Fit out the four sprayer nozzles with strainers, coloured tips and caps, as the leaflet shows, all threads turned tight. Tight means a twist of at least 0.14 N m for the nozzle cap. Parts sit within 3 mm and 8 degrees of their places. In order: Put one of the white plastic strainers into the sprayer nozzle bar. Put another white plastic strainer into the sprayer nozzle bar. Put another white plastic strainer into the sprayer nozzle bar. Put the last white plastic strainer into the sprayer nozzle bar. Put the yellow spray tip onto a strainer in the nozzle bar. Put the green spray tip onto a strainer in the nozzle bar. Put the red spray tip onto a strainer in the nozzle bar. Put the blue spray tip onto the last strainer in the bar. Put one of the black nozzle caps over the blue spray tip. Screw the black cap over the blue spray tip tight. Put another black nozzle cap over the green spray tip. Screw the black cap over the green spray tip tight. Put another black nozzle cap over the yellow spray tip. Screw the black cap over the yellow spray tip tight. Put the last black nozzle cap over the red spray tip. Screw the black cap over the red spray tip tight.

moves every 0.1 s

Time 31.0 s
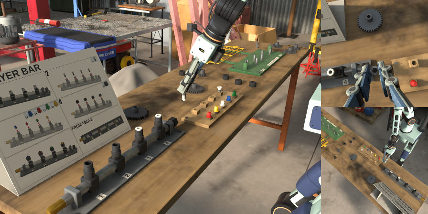C524 R516592498461589522547499589018e594457487

R472500455499488501500
R473501455499488501500
R472500455499488501500
R472500455499488501500
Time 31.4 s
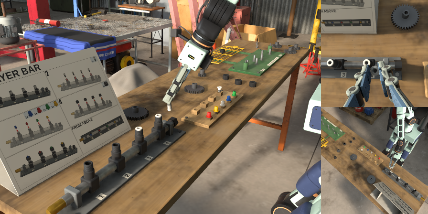C524 R503592478457589514529500596018e586460486

R472500454500487502500
R473500455500488502500e478511501
R473500456500488502500
R472500456500488503500
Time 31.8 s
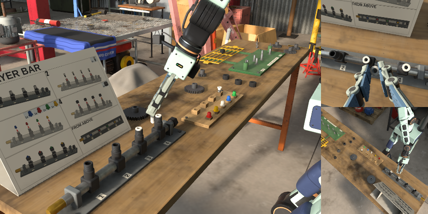C524 R491592459453588506511500599018e576465485

R472500454500488503500
R474500456500488503500
R476500461500489503500
R483500472500493502500e485511497
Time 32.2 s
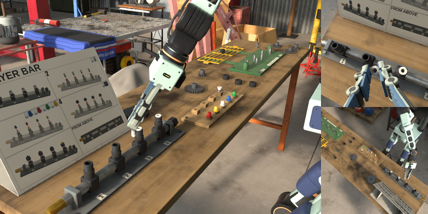C524 R479592441449586498495499600018e565470481

R489500482499495501500
R495500492
R498499498500499501500
hold
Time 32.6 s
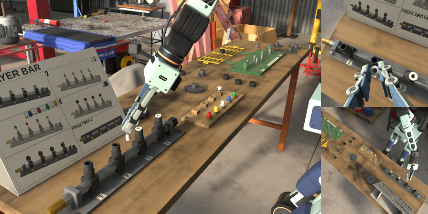C524 R477592437449586496492499600018e563473481

hold
hold
hold
R495501500
R489501499
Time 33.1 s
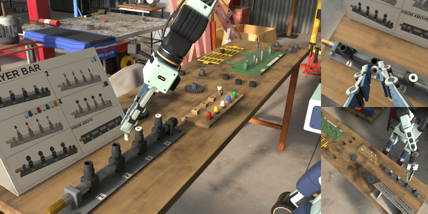C524 R476592438448586497492499600018e562473481

R483502498
R481501498
R486503498
R493505499
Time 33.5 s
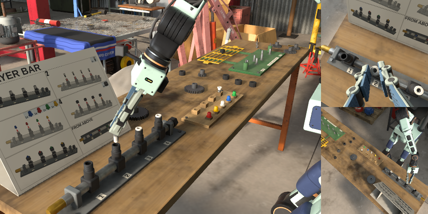C524 R469594437449586497492499600018e558477481

R498506500
R499508500
R500512500
R500516500
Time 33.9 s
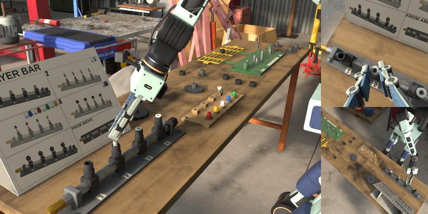C524 R469598437449586497492499600018e556479481

R500516500
R500514500
R501507500
hold
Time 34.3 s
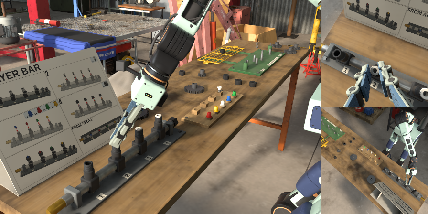C524 R469602437448586496492499600018e553482481

R500502500
hold
R500502500500500500522
hold
R499501500
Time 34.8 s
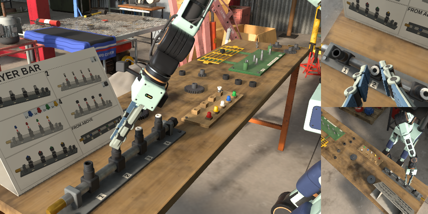C524 R469603437448586496492499600029e553482481

hold
hold
hold
R501493501
R504486505500502499500
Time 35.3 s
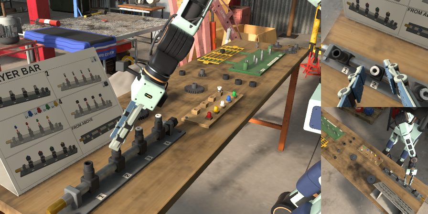C524 R469603437448586496492499600040e554481481

R513486519500505498500e516486508
R522491533499508498500
R527495542499510498500
R530498545499511497500
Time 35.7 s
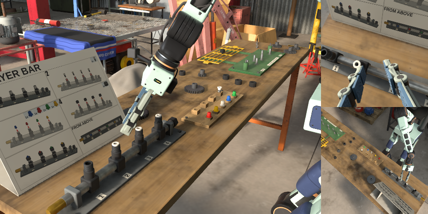C524 R478597449450587501503500600040e563474485

R532500547500512497500
R532500547500512497500e525487510
R531500546500512497500e524489510
R530501545500512498500e523489508
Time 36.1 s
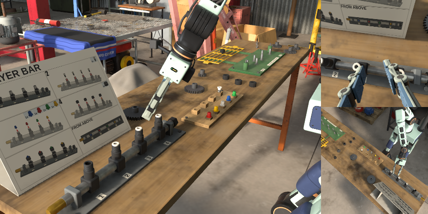C524 R492597470455589509521501598040e574468489

R530501546500512498500e523489506
R531500547501512498500e523490505
R532500546501512499500e522491505
R531501545501512499500e521492505
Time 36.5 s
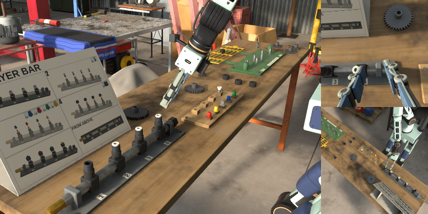C524 R506597490458589517538500592040e585463491

R530501545501512499500e520494504
R531500547501513499500e520495504
R531500545501512499500
R532501547501512500500
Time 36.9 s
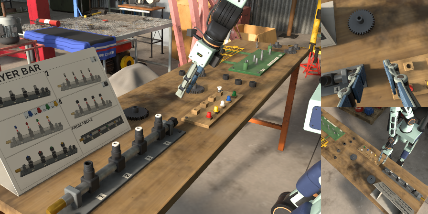C524 R520597510463589525554499584040e594461493

R531501546501512500500
R531500547501513500500
R530500546502513501500
R531502546502512501500
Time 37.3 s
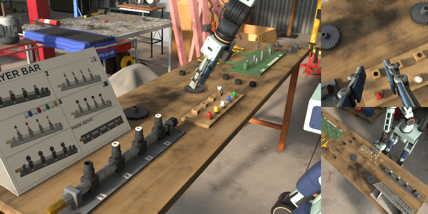C524 R534597530467589533569498572040e602461496

R531505546502512501500
R531507545502512501500e520510521
R530510545502512502500
R530513545503512502500
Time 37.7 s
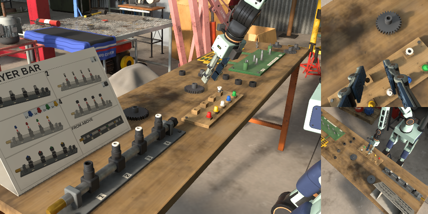C524 R548600550472587540581499559040e610465505

R528516542503511502500
R526516539503511502500
R519512528502508501500
R512508517501505501500
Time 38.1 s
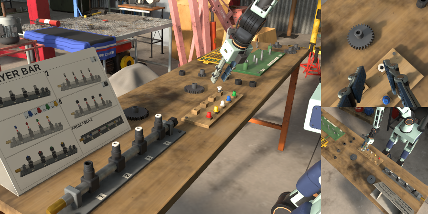C524 R559607566476585547589499546040e618473514

R506503508
hold
hold
R499500500
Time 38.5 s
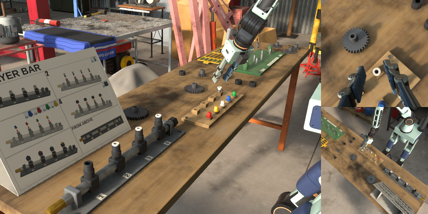C524 R561607568477585548590500544040e619474515

R499501500
R500505500
R500510500
R500513501
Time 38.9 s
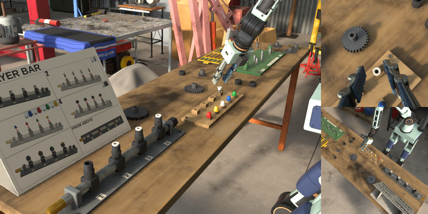C524 R560610568477585548590500544040e619476517

R500514501
R500512500
R500510500
R500506500
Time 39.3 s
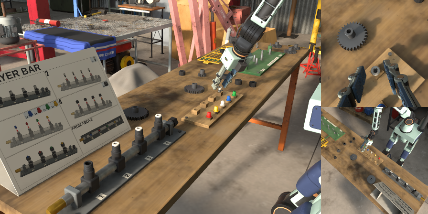C524 R560615568477585548590500544040e620481521

hold
hold
R500500499500500500460
hold
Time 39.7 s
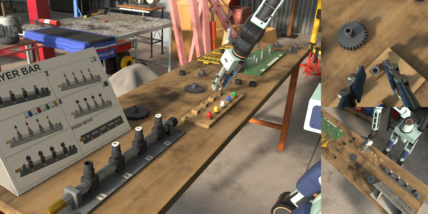C524 R560616568477585548590500544038e620482522

R500500500
hold
hold
hold
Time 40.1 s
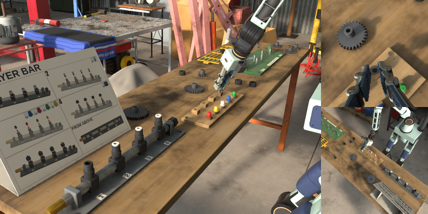C524 R560616568477585548590500544018e620482522

hold
hold
R500492500
R500483500
R499471498
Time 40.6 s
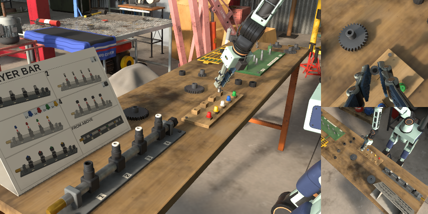C524 R560613568477585548590500544018e620478519

R497463495500499499500
R492462487499497499500
R486466478499494499500
R480475469499492498500
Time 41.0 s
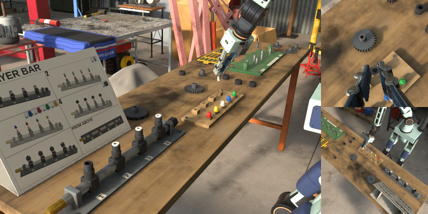C524 R557596563475585546587499548018e614463503

R474483460498490497500e480481468
R472492455498489497500e483488476
R471498453497489498500
R471501454497489498500
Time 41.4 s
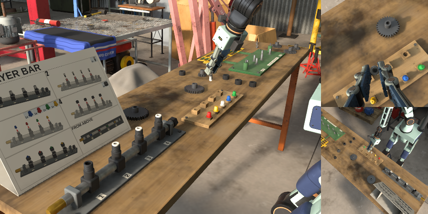C524 R545591544472587540579497562018e606457492

R471501454498488498500
R471501453498488499500
R472500455498489499500
R472500453498488499500e489500493
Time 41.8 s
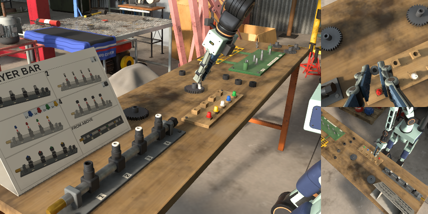C524 R532592524468589532567497574018e599456487

R471500452498488500500
R471501453498488500500
R471501455499488500500
R471500454499488500500
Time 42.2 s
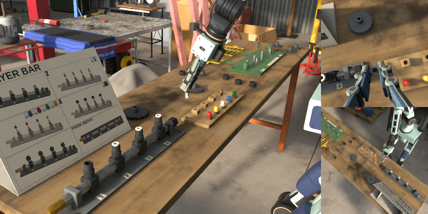C524 R518592503463590524552498585018e593457485

R472500454498488500500
R472500455498488501500
R471500454499488501500e482508501
R470500453499488501500e480509502
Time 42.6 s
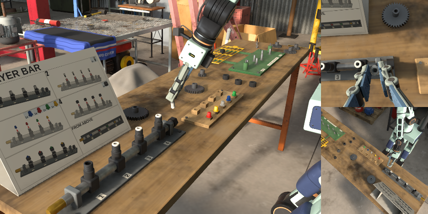C524 R506592483460590516536500593018e586459484

R471500453499488502500e478510500
R471500453499488502500e478511498
R471500454500488502500e477512496
R471500454500488502500e476513495
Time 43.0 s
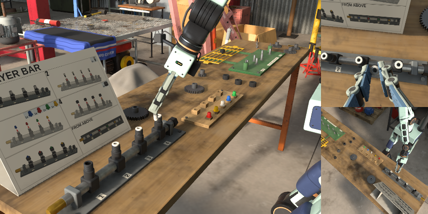C524 R492592463456589508519500598018e575464483

R471500453500488503500e475514494
R472500454500489503500
R471500453499488503500
R471500454500488503500
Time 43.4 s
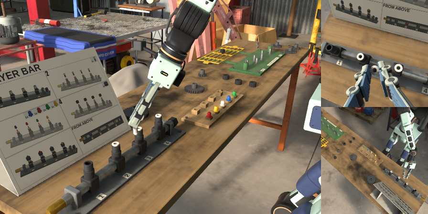C524 R479592442452588500501501600018e564471480

R471500454500489504500
R472500455500489504500e477518489
R474500459500490504500e479518490
R481500472500493503500
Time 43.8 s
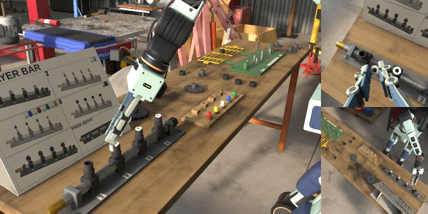C524 R469593425449586494487500599018e554479475

R488499481500495502500
R495499492
R498499498499499501500
hold
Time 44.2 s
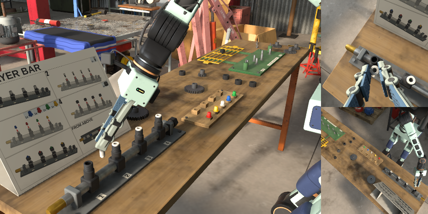C524 R464593418448585490480499598018e551481473

hold
R495500499
R488501497
R483502496
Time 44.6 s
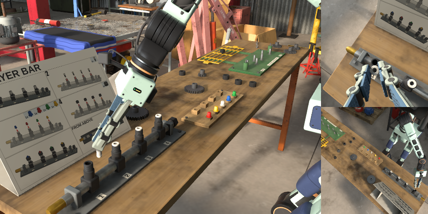C524 R461593417448585490480500598018e550482473

R482502496
R487502498
R492504499
R497506499
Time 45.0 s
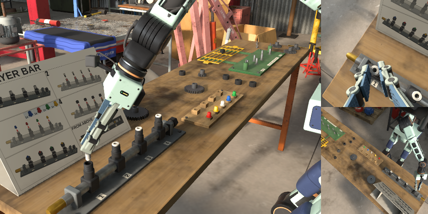C524 R456594416448585490480500598018e547486472

R499508499
R500513500
R500516501
R500516500
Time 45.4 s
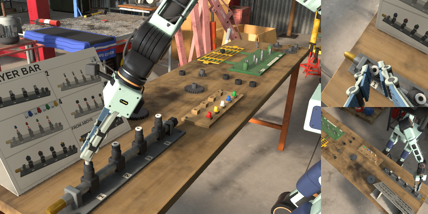C524 R455599416448585490480500598018e545489471

R500514500
R500508500
hold
hold
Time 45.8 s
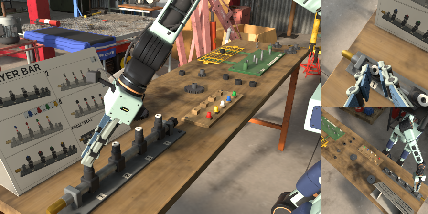C524 R455602416447584490480500598018e544490470

R500502500500500500522
hold
hold
hold
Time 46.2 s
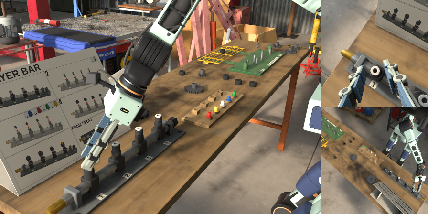C524 R455603416447584490480500598040e543490470

hold
hold
R501494502
R504488506500501499500e506493506
R515488517500505498500e512486511
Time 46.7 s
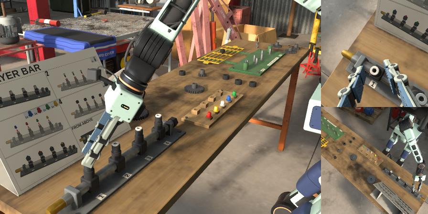C524 R456600417448585490481500598040e545489471

R526493530500508497500e518480514
R532497538499509497500e522477515
R535499541499511497500e524478515
R536500542500511497500
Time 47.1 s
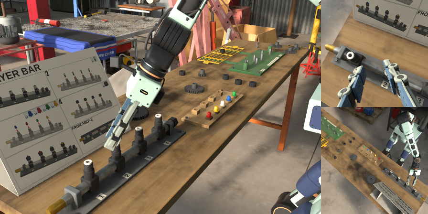C524 R469598432450586496495501600040e554479478

R535500541500511497500
R536500543499511496500
R536501542499511496500e525483512
R536501542500512497500e524485511
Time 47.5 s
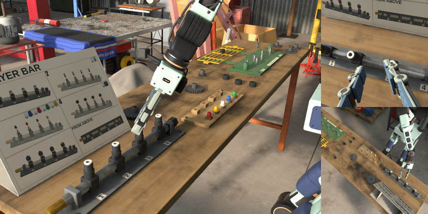C524 R483598448453588502509502600040e565471482

R536501542501512498500
R536500542501511498500
R535500542500511497500
R535501543500512498500
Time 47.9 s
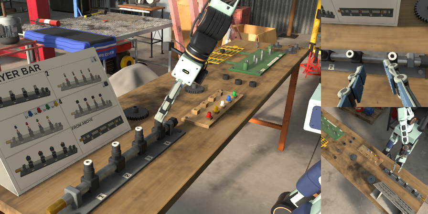C524 R501598469457590511528502596040e577464485

R535501543500512498500e525490508
R534500543501511498500
R533500544501511499500
R531502545501512499500
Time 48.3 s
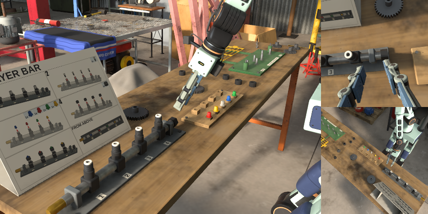C524 R516598488461590518544501590040e588460488

R530504546501512499500
R530507544501511500500
R532510543501511500500
R534514541501512500500
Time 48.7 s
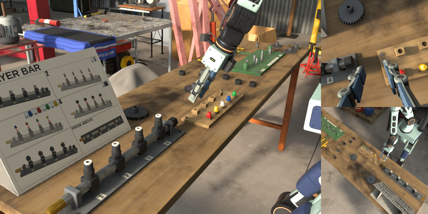C524 R530601507465590525559501581040e596461494

R535517538502512500500
R535519533502511500500
R535519527501509500500e523521531
R526515519501507501500e520516524
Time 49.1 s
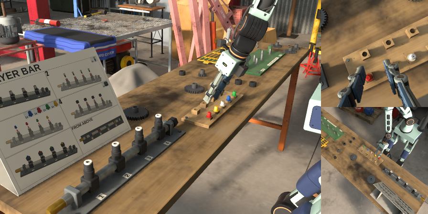C524 R546609521469589532571500570040e606468507

R515509513501505501500e511511514
R506504506e503505506
Re500501502
hold
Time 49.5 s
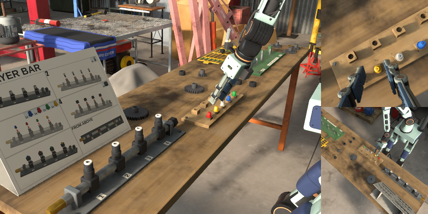C524 R550611525469589534574500567040e609470511

R500500500
R500501500
R500505501
R500510502
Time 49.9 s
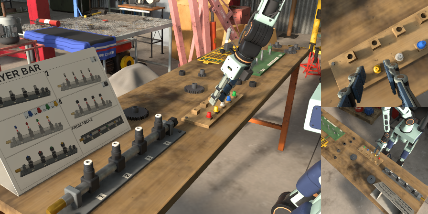C524 R550613525469589534574500567040e609471512

R500514502
R500514502
R500513501
R500510501
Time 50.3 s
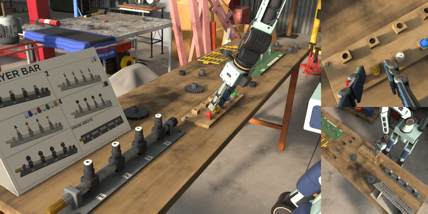C524 R550619526469589534574500567040e608478518

R500505500
R500501500
hold
R500500500500500500460
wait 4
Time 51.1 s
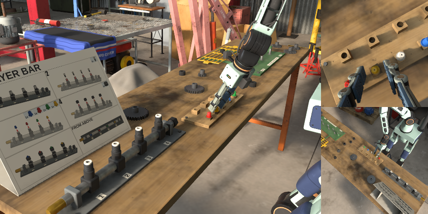C524 R550619526469589534574500567040e608479519

hold
hold
hold
hold
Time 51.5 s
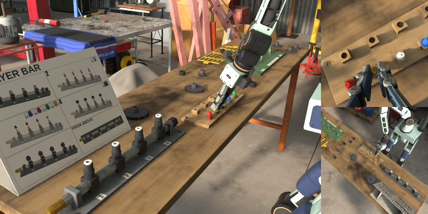C524 R550619526469589534574500567013e608479519

hold
hold
hold
R500493500
R500485499
